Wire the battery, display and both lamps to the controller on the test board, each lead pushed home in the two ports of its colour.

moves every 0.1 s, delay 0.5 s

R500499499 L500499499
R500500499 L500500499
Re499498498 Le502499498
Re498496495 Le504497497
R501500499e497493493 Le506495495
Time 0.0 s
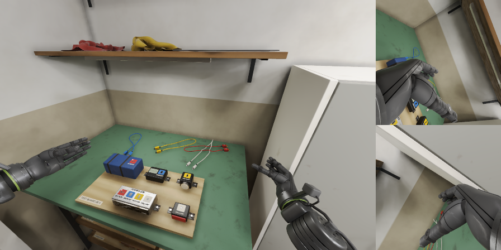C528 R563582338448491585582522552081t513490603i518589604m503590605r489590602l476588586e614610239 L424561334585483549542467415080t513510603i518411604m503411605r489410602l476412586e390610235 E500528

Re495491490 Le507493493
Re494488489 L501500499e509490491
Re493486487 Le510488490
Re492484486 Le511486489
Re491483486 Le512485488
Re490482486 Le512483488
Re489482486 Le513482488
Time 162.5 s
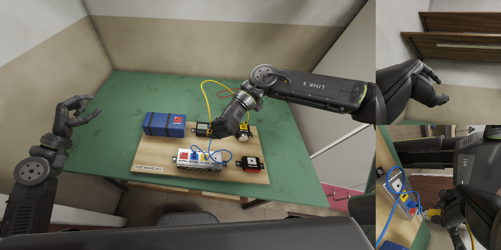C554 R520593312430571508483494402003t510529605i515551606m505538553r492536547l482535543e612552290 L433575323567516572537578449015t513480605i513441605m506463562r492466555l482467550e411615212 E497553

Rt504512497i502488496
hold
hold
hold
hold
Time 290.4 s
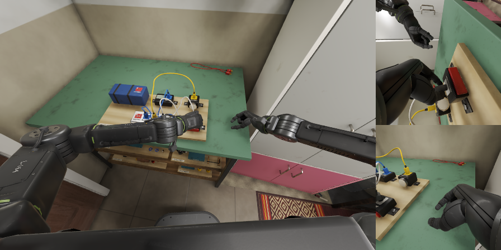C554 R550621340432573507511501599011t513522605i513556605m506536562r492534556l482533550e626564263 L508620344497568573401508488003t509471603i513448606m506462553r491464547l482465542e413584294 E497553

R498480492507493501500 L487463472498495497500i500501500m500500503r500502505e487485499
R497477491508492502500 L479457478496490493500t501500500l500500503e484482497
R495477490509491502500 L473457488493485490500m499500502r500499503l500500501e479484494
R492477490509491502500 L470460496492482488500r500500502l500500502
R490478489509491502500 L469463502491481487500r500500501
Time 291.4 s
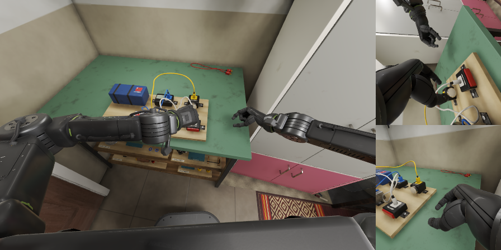C554 R548611337430571507499488599011t513522605i513556605m506536562r492534556l482533550e628560259 L500601333488575565404509473012t512478604i513443605m505464560r492466555l482467549e409574295 E497553

R477488489509490502500 L439483509491481488500e459486463
R476489489509491503500 L432489509492482489500e457484455
R476490488509491503500 L427493509492483489500
R476491488509491503500 L425495509492483489500
R476490488509491502500 L425496509492483489500
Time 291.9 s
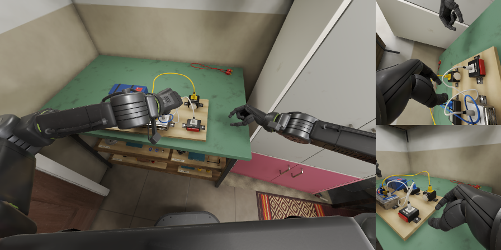C554 R543605333427568507489478597011t513522605i513556605m506536562r492534556l482533550e628559257 L488590335487584553416519449012t512478604i513443605m505464562r491466555l482467550e400570290 E497553

R476491489509491502500 L425496510493483489500
R477492490509491502500 L425496510493483489500
R477492490509491502500 L424496510493483489500
R478492490508491502500 L425496509493484489500
R479492490508492502500 L427496509493484490500
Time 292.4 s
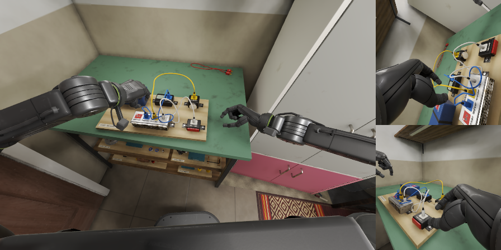C554 R535600329424565506478466591011t513522605i513556605m506536562r492534556l482533550e628561259 L463586338490591540434524428012t512478604i513443605m505464562r491466555l482467550e384565273 E497553

R481493491507493502500 L434496508494486491500
R484494492506494502500 L442497507495487492500
R486495493506494502500 L452497505496489493500
R488495493505495501500 L462498504496491495500
R491496495 L475498502
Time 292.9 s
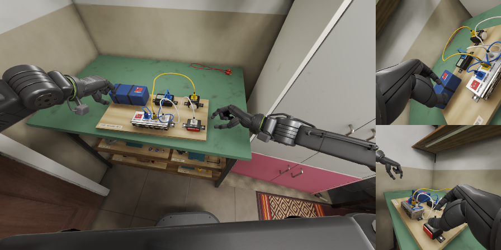C554 R525597325422563504467454582011t513522605i513556605m506536562r492534556l482533550e626566262 L431585342497596528458524413012t512478604i513443605m505464562r491466555l482467550e375559254 E497553

R495498497502498500500
R498499498
hold
hold
hold
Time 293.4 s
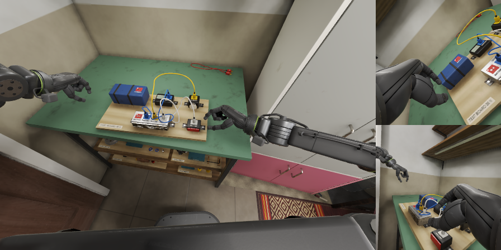C554 R519595323421561503462447576011t513522605i513556605m506536562r492534556l482533550e625569265 L411584345503598521475521406012t512478604i513443605m505464562r491466555l482467550e373555245 E497553

hold
R501500499 L502500499500500499500
hold
hold
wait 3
B501500495
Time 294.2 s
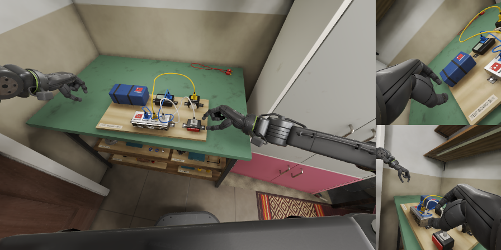C554 R518594322421561502461446575011t513522605i513556605m506536562r492534556l482533550e624569266 L409584345504598520476521405012t512478604i513443605m505464562r491466555l482467550e373555245 E497553

B504500487
B507501476
B510501466
B513501457
B516501448
B518501440
B520501433
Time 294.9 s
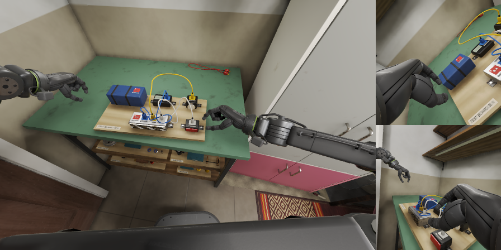C554 R518594322421561502461446575011t513522605i513556605m506536562r492534556l482533550e624569267 L409584345504598521476521405012t512478604i513443605m505464562r491466555l482467550e373555244 E497553

B522501428
B524501423
B525501419
B525501416
B525501414
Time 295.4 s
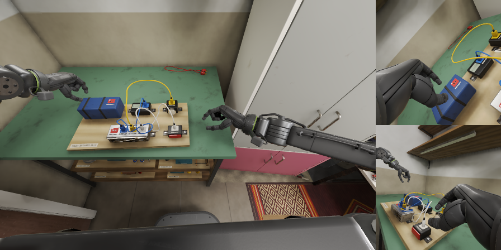C554 R518594322421561502461446575011t513522605i513556605m506536562r492534556l482533550e624569268 L409585345504598520476521405012t512478604i513443605m505464562r491466555l482467550e373555241 E497553

B525500414
B525500416
B525501419
B524501422
B522501427
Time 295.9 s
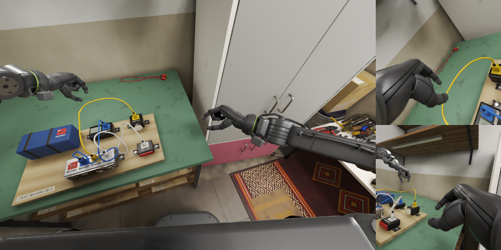C554 R518594322421561502461446575011t513522605i513556605m506536562r492534556l482533550e623569268 L409585345504598520476521405012t512478604i513443605m505464562r491466555l482467550e373555240 E497553

R501499499 B520501433
B518501440
B515501447
B513501456
B510501466
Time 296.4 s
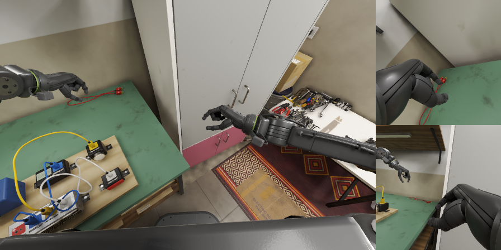C554 R518594322421561502461446575011t513522605i513556605m506536562r492534556l482533550e624569268 L409585345504598520476521405012t512478604i513443605m505464562r491466555l482467550e373555240 E497553

B508500476
B504500486
hold
hold
hold
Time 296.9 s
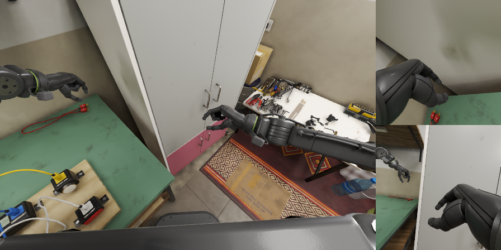C554 R518594322421561502461446575011t513522605i513556605m506536562r492534556l482533550e624569266 L409584345504598520476521405012t512478604i513443605m505464562r491466555l482467550e373555242 E497553

R500500499
hold
hold
hold
hold
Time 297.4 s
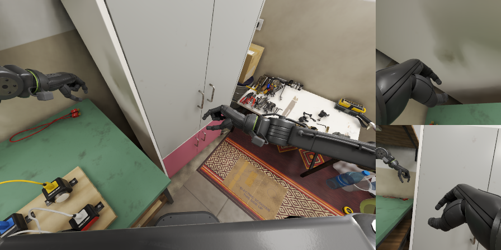C554 R518594322421561502461446575011t513522605i513556605m506536562r492534556l482533550e625569266 L409584345504598520476521405012t512478604i513443605m505464562r491466555l482467550e373555245 E497553

E514497
E541490
E574483
E599477
E604476
E588479
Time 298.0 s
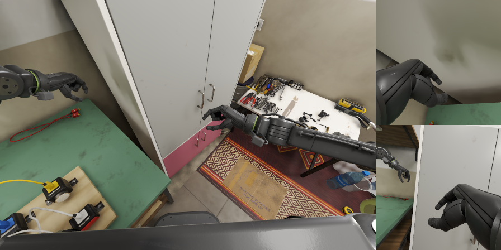C554 R518594322421561502461446575011t513522605i513556605m506536562r492534556l482533550e625569266 L409585345504598520476521405012t512478604i513443605m505464562r491466555l482467550e373555245 E497553

E557486
hold
hold
hold
hold
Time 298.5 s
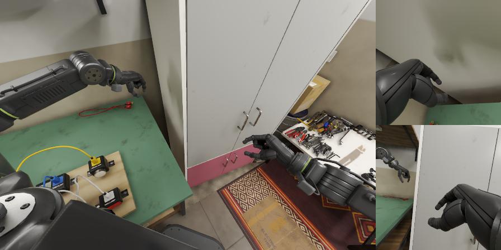C548 R552596308428561533493446584011t513522605i513556605m506536562r492534556l482533550e628571214 L461586371512598517441521422012t512478604i513443605m505464562r491466555l482467550e389557293 E520548

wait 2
L492503511498494496500t501504500i500496500
L483508523495489492500t501508500i500492500
L475512534493484488500i500493500
L472514539492482486500t500505500
L470514540491481485500
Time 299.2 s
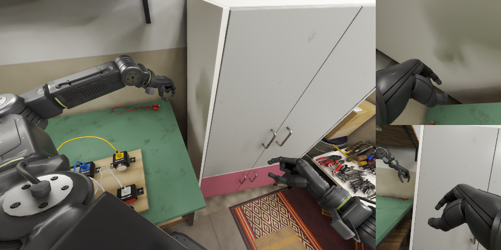C546 R563597299433561543506446584011t513522605i513556605m506536562r492534556l482533550e624571195 L482587375514598515430521432012t512478604i513443605m505464562r491466555l482467550e399558309 E529546

L470514541491480485500
L470514541491480485500
L470515541492479486500
L470515541492479486500
L471517540492480486500
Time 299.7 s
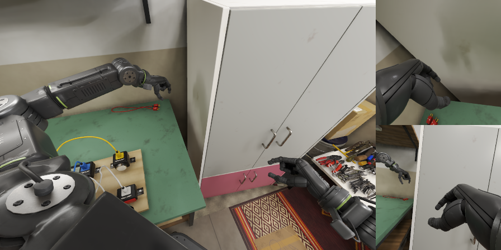C546 R563597299433561543506446584011t513522605i513556605m506536562r492534556l482533550e624571195 L476591385524596511445523420023t513486604i513436605m505464562r491466555l482467550e399558308 E529546

L471519539492480485500
L473523537492480485500
L475529534491479485500
L478534532491479485500
L480539528491479486500
